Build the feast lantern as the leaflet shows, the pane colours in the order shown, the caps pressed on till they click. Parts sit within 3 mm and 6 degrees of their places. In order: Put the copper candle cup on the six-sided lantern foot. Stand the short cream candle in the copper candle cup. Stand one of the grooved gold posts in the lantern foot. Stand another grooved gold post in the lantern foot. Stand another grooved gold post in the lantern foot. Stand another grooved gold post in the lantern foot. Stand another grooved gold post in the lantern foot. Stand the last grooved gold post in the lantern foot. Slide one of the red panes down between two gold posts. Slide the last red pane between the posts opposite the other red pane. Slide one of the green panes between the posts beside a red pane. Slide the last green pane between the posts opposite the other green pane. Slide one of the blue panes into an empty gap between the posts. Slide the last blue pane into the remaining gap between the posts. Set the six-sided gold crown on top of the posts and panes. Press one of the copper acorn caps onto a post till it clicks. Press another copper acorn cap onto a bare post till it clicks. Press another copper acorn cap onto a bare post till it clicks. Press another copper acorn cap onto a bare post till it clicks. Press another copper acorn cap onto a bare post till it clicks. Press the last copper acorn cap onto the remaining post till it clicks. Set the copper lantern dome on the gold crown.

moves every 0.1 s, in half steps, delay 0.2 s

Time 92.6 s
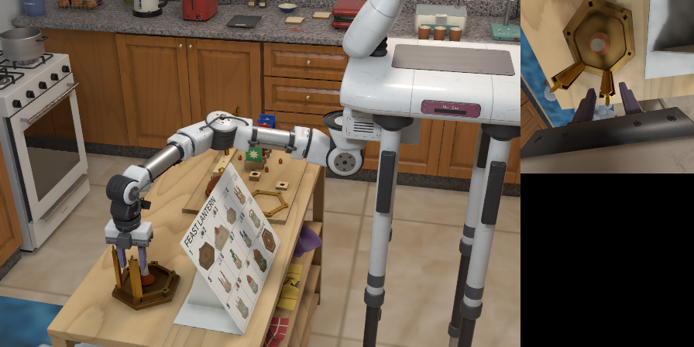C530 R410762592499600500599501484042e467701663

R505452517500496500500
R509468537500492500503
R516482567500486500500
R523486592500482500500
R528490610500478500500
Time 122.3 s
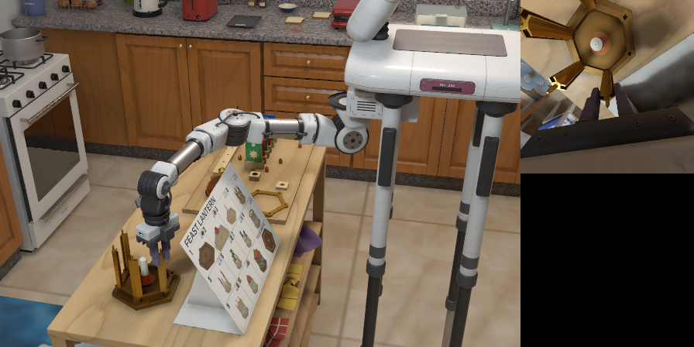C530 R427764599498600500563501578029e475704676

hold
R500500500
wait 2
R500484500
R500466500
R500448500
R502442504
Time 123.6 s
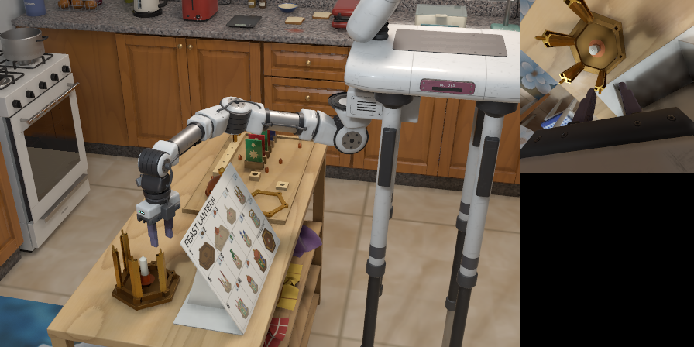C530 R429751606498600500562501578042e476697682

R524496622502492499500
R522496623501492497500
R522498623499494498500
R523498625499494498500
R525498624501492497500
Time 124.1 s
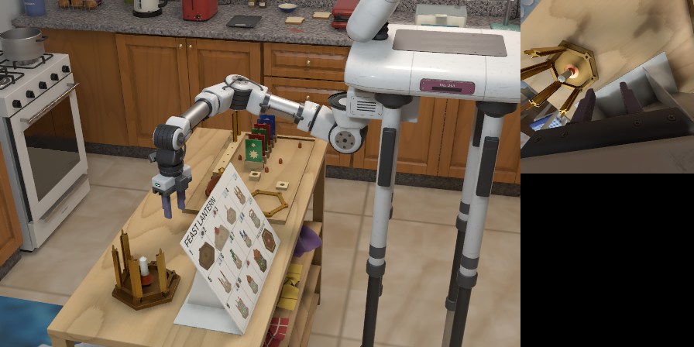C530 R434749637499600500557501582045e478693714

R524498622502492499500
R522500623500494500500
R523500625499494498500e561508596
R522498623501494497500e565510590
R522498623502494499500e571508583
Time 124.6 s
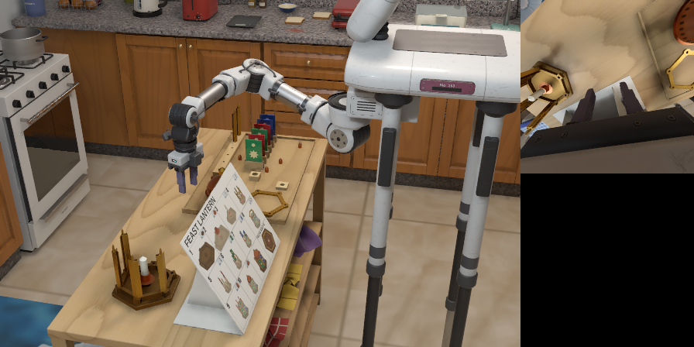C530 R441748670498600499552501585045e490691743

R522498621500492500500
R524500622499492498500
R522498621501494497500
R522498621502494499500
R522500621500494500500
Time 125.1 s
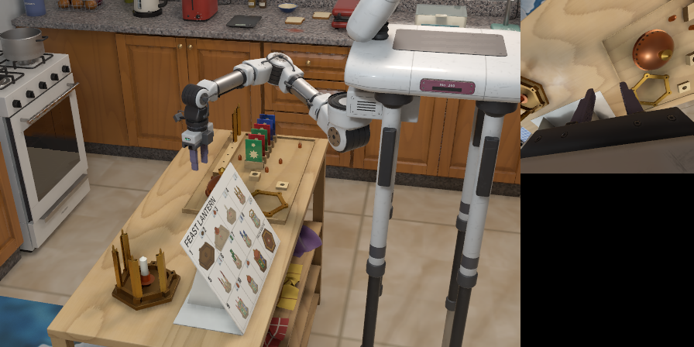C530 R447748704499600499546501589045e510694766

R522500623500494500500
R522498621502492499500
R522498621502492499500
R522498621500494500500e564520525
R522500623500494500500
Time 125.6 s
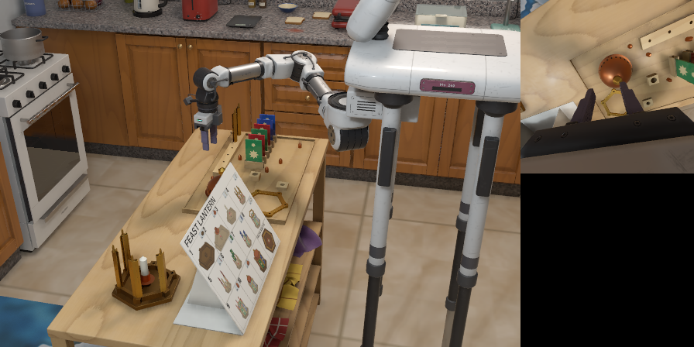C530 R453748737499600500540501592045e531697778

R522500621500494500500
R522498621502494499500
R522498621502494499500
R522500623502492499500
R522500623500492500500
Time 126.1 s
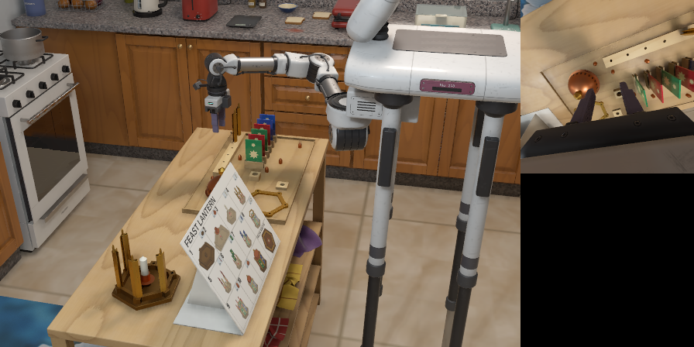C530 R459747770500600499535501594045e547701783

R520500622501494502500
R520500622503494501500
R520502622502494499500
R519506620500494500500
R518512612500494500500
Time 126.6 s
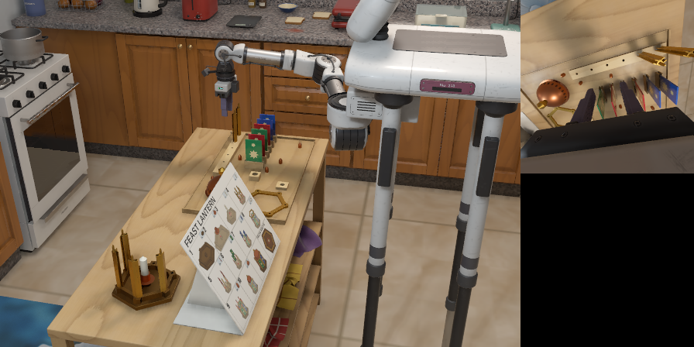C530 R465747803500600500529500596045e553703785

R516518597503494501500
R510524567
R504524537502498499500
R500516515
hold
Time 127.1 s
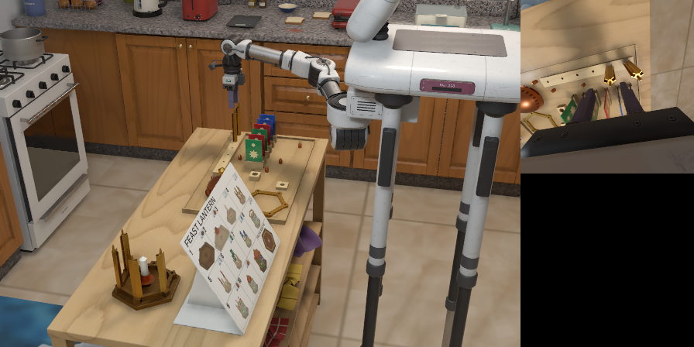C530 R470752827500600499524501597045e549706785

hold
hold
hold
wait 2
R503512497501500502500
R504528494
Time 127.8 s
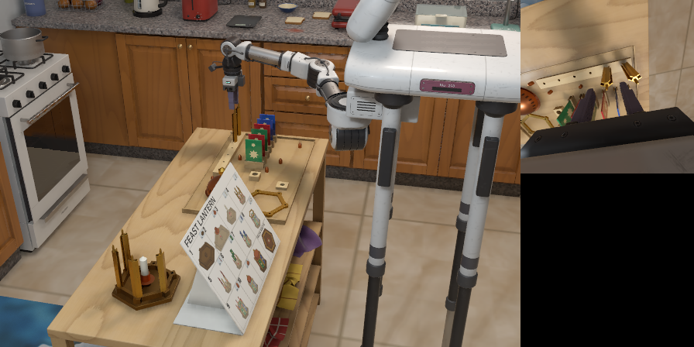C530 R470753828500600500524500597045e548706785

R503544497
R499552498
R499548498
R500534500
R502518499
